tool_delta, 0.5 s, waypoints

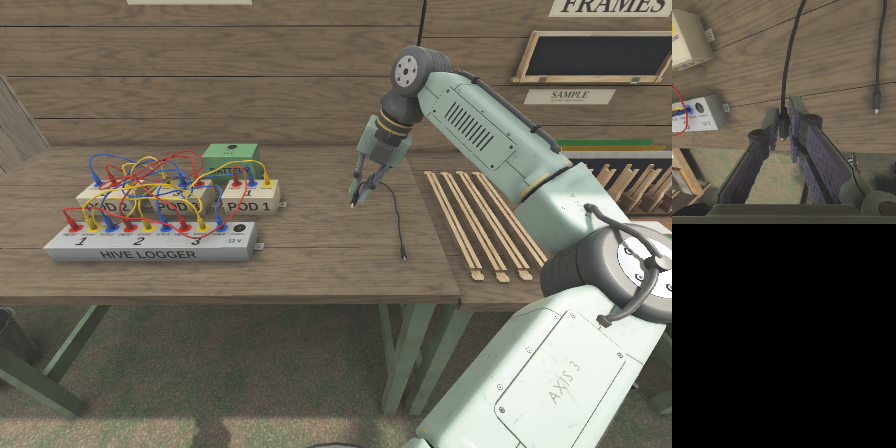R 49 345 523, -33 94 10, 91 35 -23, 11. Base. Head 0 40. Camera 502, 0 64 77, 100 0 0

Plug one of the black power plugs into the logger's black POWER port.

R484427464557530501489 B501500500 E498500
